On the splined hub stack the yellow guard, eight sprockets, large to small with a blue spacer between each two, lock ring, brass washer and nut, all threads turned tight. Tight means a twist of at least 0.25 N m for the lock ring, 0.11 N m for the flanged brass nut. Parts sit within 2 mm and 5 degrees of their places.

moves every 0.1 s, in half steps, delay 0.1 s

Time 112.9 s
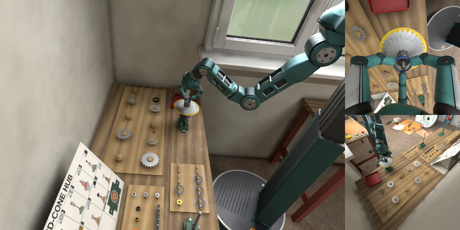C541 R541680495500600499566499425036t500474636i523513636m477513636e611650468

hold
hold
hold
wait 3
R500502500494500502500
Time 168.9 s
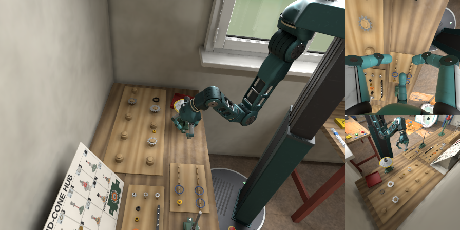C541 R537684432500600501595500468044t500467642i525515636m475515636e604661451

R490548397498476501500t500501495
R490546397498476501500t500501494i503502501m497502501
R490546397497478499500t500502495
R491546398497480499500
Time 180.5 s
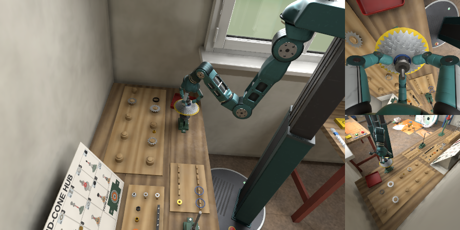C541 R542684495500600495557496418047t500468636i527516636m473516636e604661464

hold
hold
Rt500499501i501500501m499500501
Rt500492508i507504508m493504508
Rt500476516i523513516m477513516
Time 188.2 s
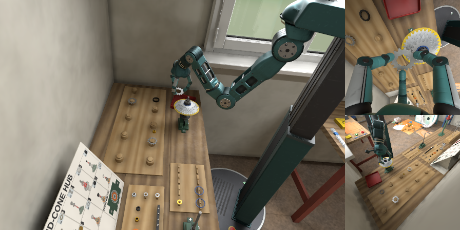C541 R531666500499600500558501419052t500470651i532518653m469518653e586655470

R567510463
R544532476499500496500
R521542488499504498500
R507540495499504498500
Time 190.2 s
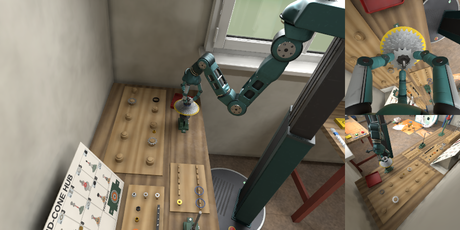C541 R541677497497599487556491418052t500470651i532518653m469518653e600660468

R499504498
R499502496
R498502494504502499500
R498500494507502497500
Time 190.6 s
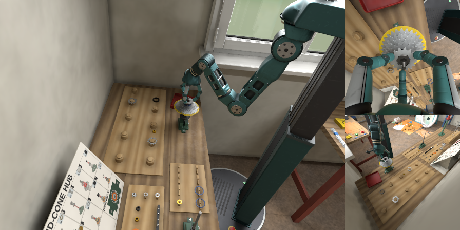C541 R541678496497599488556492417052t500470651i532518653m469518653e600660467

R499498496510500494500
R499500496512498493500
R497500497514500492500
R499504498513500495500
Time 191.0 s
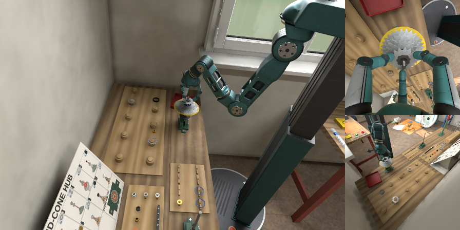C541 R541678496501600495556495417052t500470651i532518653m469518653e599660466

R500506500
R501510502
R501512502
R500512500
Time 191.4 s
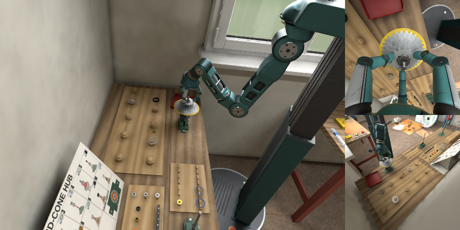C541 R541679496503600500555498417052t500470651i532518653m469518653e600660465

R500512500
R500512500
R500512500
R500508500
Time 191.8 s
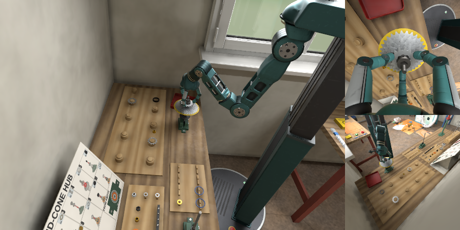C541 R541682496502600499555498417052t500470651i532518653m469518653e602661464

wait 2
Rt500508497i481489493m519489493
Rt500493504i494496500m506497500
Rt500472506i516509504m483510504
Rt500458505i531518502m468518502
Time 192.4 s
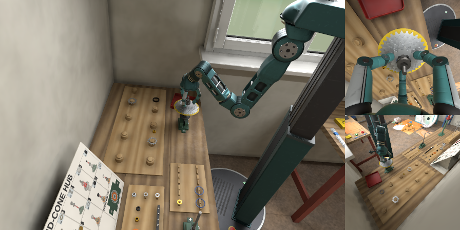C541 R541682496502600499555498417053t500468653i531518654m469518653e602661464

R498504501499500498500t500455498i536521499m465520501
R498502501t500471495i526515496m474515496
Rt500485496i516509496m484509496
Rt500496499
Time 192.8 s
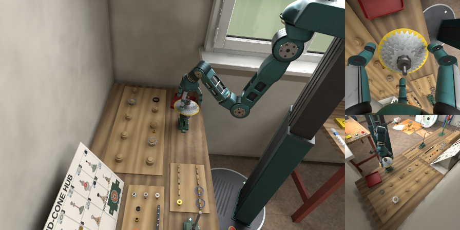C541 R541682496503600499555498417140t500419654i567538654m434538654e601661464

Rt500498499m495503499
hold
hold
R500484500501500504500t500509500i496498500m505497500
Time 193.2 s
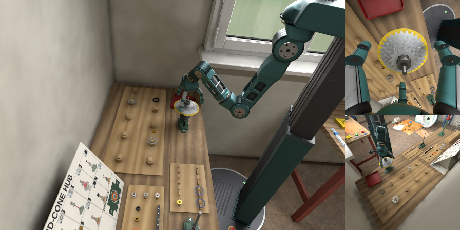C541 R541682496503600499555498417148t500416652i572542653m427542653e601661464

R502466499503500507500t500513500i491495500m510494500
R502444499502498506500t500512500i490494500
R501432497501494502500t500508500i491495500m509495500
R500436489500480500500t500505500i491495500m509495500
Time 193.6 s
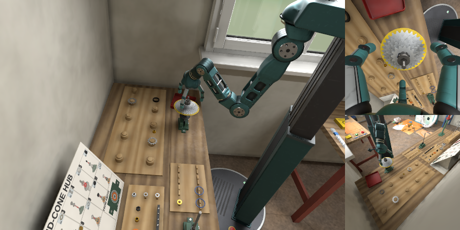C541 R541674495499600501556501417128t500429653i563536653m437537653e598660466

R501450476499468498500t500504500i491495500m509495500
R507472450499462498500t500505500i491495500m509495500
R508490426500462500500t500506500i491495500m509495500
R511504406500462500500t500507500i490494500m509495500
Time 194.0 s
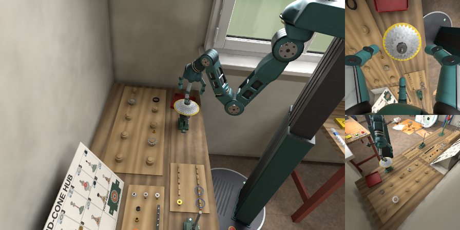C541 R542665488500600501573501432108t500435653i553530653m447530653e596659464

R514510396499466498500t500508500i490494500m509495500
R513524394t500508500i490494500m510494500
R513536394498498501500t500508500i490494495m510494496
R513546394498502501500t500508500i490494490m510494491
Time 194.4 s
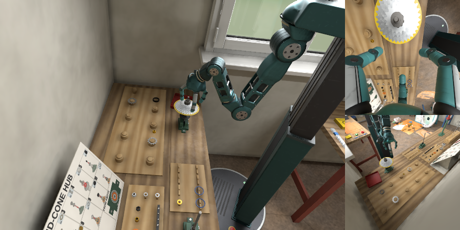C541 R545669467500600501584501446084t500445653i541524653m458524653e604661457

R512546397498496501500t500508500i490494486m510494487
R512548397497484499500t500511494i494496490m509495487
R512548399497476499500t500512490i496498493m504498493
R512548399498470501500t500511487i498499496m503498496
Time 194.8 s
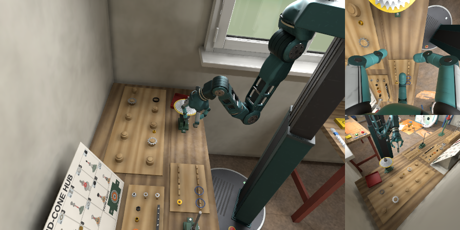C541 R547678446500600501588501452057t500457650i529517639m471516639e611662455

R512548397498470501500t500510491i498499498
R512548397498470501500t500506500i495497497m506497497
R510548398497472499500t500499501i499500500m500500499
R510548398497472499500t500500496m499500500
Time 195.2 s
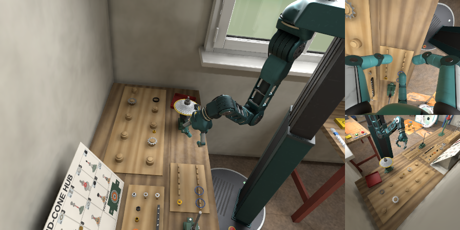C541 R550688425499600502596501471044t500468641i526515635m475515636e613662453

R511546395497474499500t500501497i499499500m501500500
R511546395498476501500t500505498i494496497m506496497
R510546398498480501500t500501499i501501501m499501501
R510542408497482499500t500500498
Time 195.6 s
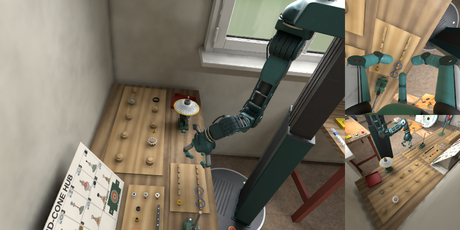C541 R552698403500600502599501489039t500470638i523513634m477513634e610661447

R508536420497486499500
R506528438498490501500
R504520455498494501500
R501512474498496501500
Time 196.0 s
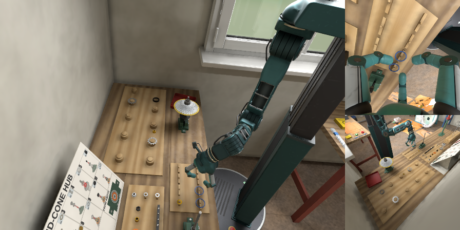C541 R554705388500600502600500498046t500469637i527515637m473516637e608660441

R501506487
R500502496
hold
hold
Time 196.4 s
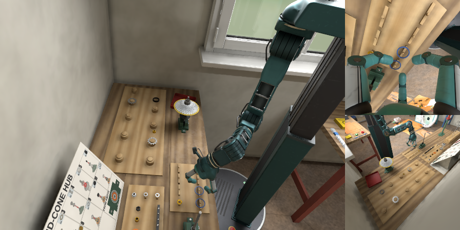C541 R554706385499600501600501499046t500469636i527516637m473516637e607660440

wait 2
R501514502
R503532501497498499500
R503554501
R503566501
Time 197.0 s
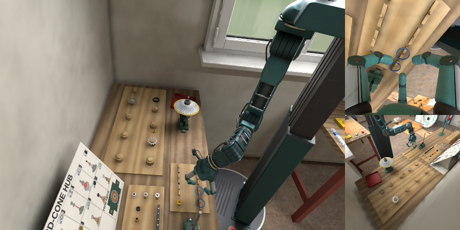C541 R555713385500600500600500500046t500469636i527516637m473516637e608660441

R502562499
R502546499
R499526498
R500512500
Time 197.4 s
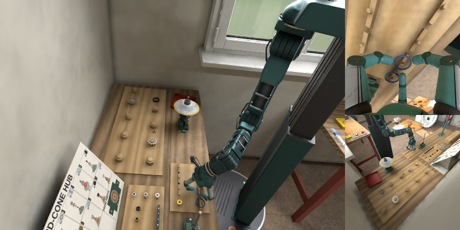C541 R555723385500600500600500500046t500469636i527516637m473516637e608660441

hold
hold
R500500500
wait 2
Rt500504500i495497500m505497500
Rt500510500i490494500m510494500
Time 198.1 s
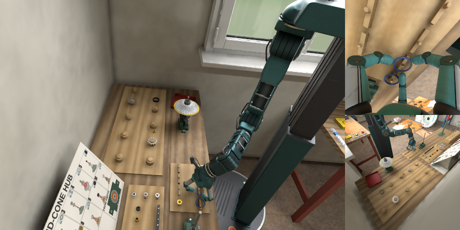C541 R555723385500600499600500500046t500469636i527516637m473516637e608660441

Rt500511500i489494500m511494500
Rt500502500i497498499m503498499
Rt500502497i495497496m504497496
Ri495497495
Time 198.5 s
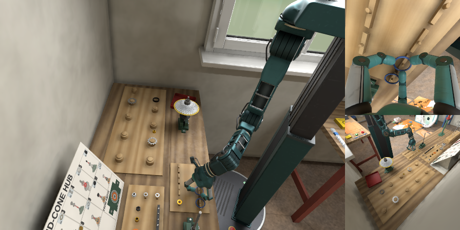C541 R555722385500600499600500500036t500474638i523513639m477513639e608660441

hold
Ri496498497
hold
hold
R500490500
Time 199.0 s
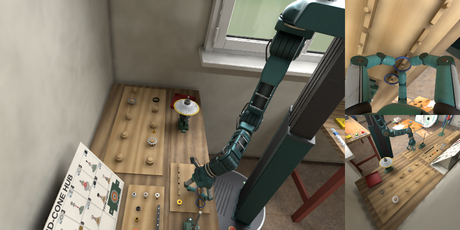C541 R555723385500600499600500500036t500473636i522513636m477513636e608660441

R500478500
R499458503
R498444511500502500500i495497497m505497497
R495432536500506500500
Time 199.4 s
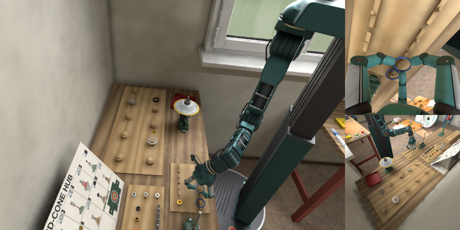C541 R555715386500600499600500499036t500473636i522513636m477513636e609660442

R492430563502510499500
R490440585502514499500
R488450597502516499500t500504498i494496497m506496497
R488458601500520500500m507496496
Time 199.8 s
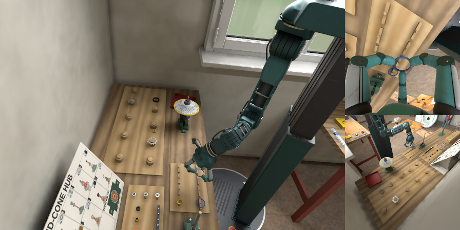C541 R553703402500600499600500490036t500473636i522513636m477513636e612662449

R488458601500522500500t500505497i493496496
R488460601502524499500i492495496m508495495
R488460601502524499500t500506497i491495495m509495495
R488458601502526499500m510494494
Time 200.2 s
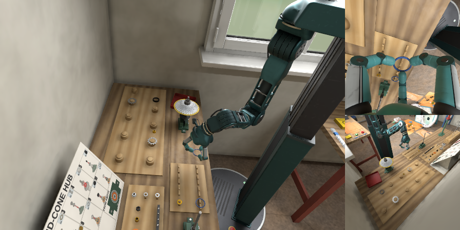C541 R550694423500600499597500474036t500473636i522513636m477513636e616663456

R488458601502528499500t500507496i490494494
R488458601502530499500
R488458601502530499500
R486458602502530499500
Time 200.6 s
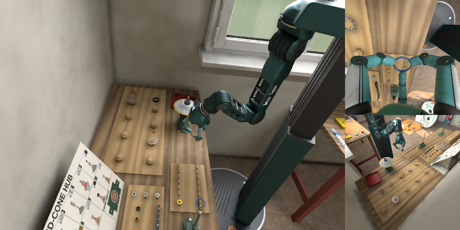C541 R548685444500600498589499455036t500473636i522513636m477513636e616663457

R486458602502530499500
R486458602502532499500
R486458602504530499500
R485460600504528499500
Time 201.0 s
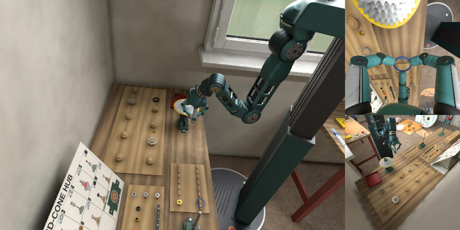C541 R545677464500600498577499437036t500473636i522513636m477513636e608662458

R486460602503528501500
R486468604503528501500
R486482604502526499500
R487510589502522499500
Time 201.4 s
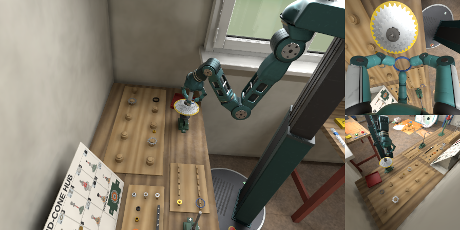C541 R543671485500600499564499423036t500473636i522513636m477513636e599660463

R490532568502516499500
R495542538502508499500
R498540516503504501500
R500528504
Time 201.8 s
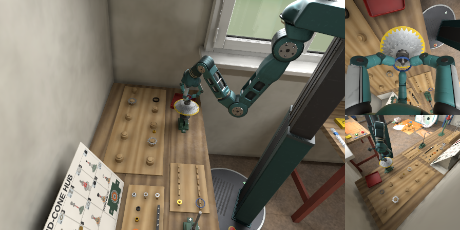C541 R541678495501600499558499418036t500473636i522513636m477513636e601660465

R501516502
R500506500500500500500
hold
hold
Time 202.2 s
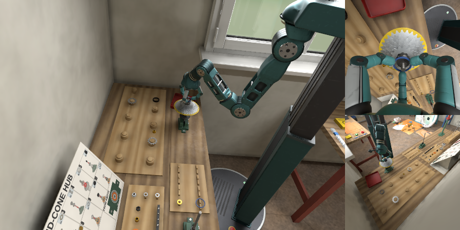C541 R541680495500600499558499418036t500473636i522513636m477513636e602661464

R500500500
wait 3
R500502500496500501500i491494495
R503506501491500505500
R504510500488502509500
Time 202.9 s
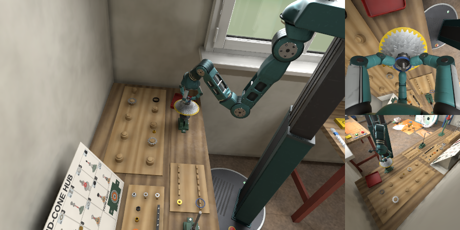C541 R541680495499600497558498418036t500473636i522513636m477513636e603661465

R504510500490502508500
R502510499493500505500
R501508502
R501508502
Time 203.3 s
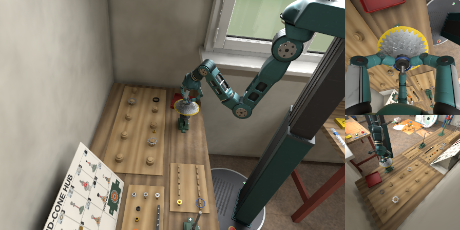C541 R542682495495599492557496418036t500473636i522513636m477513636e605661465

R501506502
R501504502
R501502502
R500502500
R499502498
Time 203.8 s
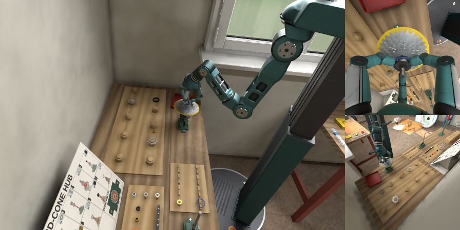C541 R542683495495600492557496418036t500473636i522513636m477513636e606661464

hold
R499500496
R499500496504500499500
R499500496507500495500
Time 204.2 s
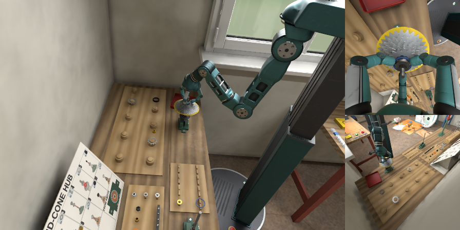C541 R542683495495600492557496418036t500473636i522513636m477513636e606661464

R499502498510500494500
R499502498513500495500
R500504500511500496500
R500506500
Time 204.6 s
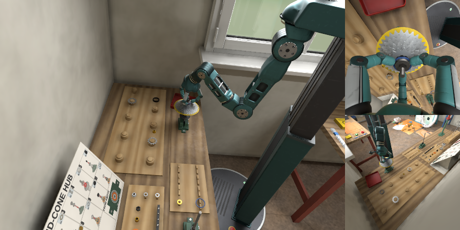C541 R542684495499600500557501418036t500473636i522513636m477513636e606661463

R501510502
R501512502
R500510500
hold
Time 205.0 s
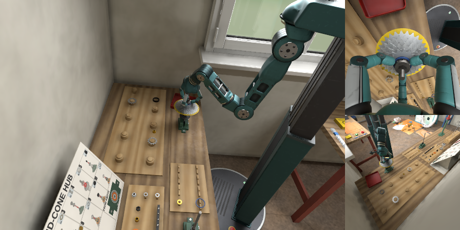C541 R542686495499600501557501418036t500473636i522513636m477513636e606662463

hold
R500500500500502500500t500506496i492495496m509494494
Rt500503499i497498499m504497498
R500498500t500499500i501500500m499500500
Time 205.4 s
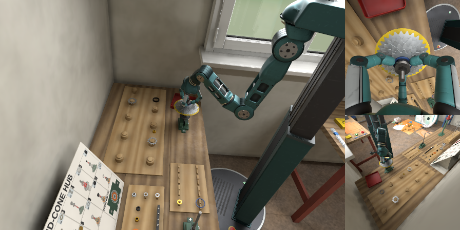C541 R542686495499600501556501417036t500473636i522513636m477513636e607662463

hold
Rt500498500i502501500m498501500
Rt500496500i503502500m497502500
R500492500t500496500i504502500m496502500
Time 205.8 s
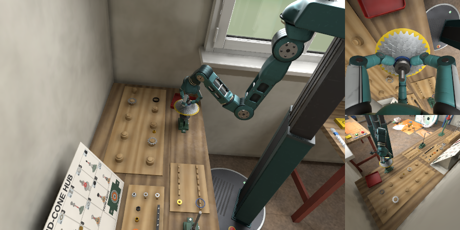C541 R542686495499600501556501417040t500471636i524514636m476514636e606662463

R500484500500498500500
R500476500i502501500
R500476500
R498482501
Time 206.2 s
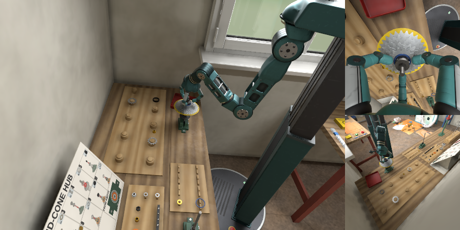C541 R542682495499600501557501418046t500468636i527516636m473516636e604661463

hold
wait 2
Rt500498502i502501502m498501502
Rt500487511i512507511m488507511
Rt500470517i528516517m472516517
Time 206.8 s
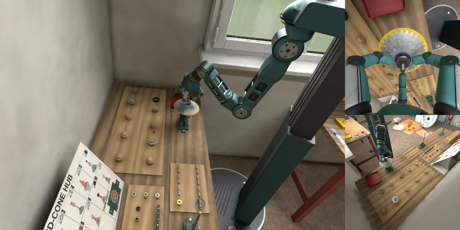C541 R542681495499600501557501418049t500467637i528516637m472516638e604661464

Rt500457514i537522514m463522514
Rt500461505i533519505m467519505
Ri521512499m479512499
hold
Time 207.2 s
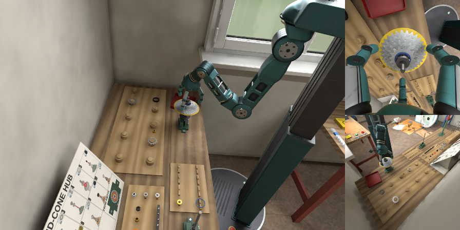C541 R542681495499600501557501418139t500421654i567539654m433539654e604661464

hold
hold
hold
hold
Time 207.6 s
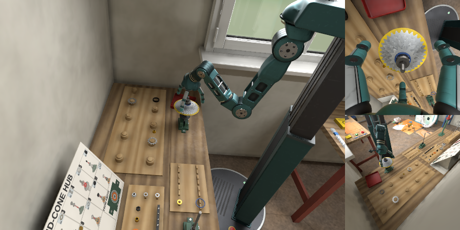C541 R542681495499600501557501418148t500416652i573542652m427542652e604661464

R500486500t500508500i495497500m505497500
R500470500497500499500t500513500i490494500m510494500
R500450500497498499500t500512500i489494500m510494500
R501440502499496498500t500508500i490494500m510494500
